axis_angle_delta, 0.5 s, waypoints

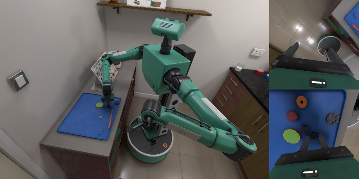R 468 -98 38, 0 0 -100, -94 33 0, 36. L 390 449 313, 0 0 -100, 0 -100 0, 110. Base. Camera 598 732 900, -32 -71 -63, -93 36 7

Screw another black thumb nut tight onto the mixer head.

right position: 0.0 0.0 -1.7; rotation: 0.39 0.62 -0.68 0.3
left position: 0.0 0.0 0.0
base: 0.0 0.0 0.0
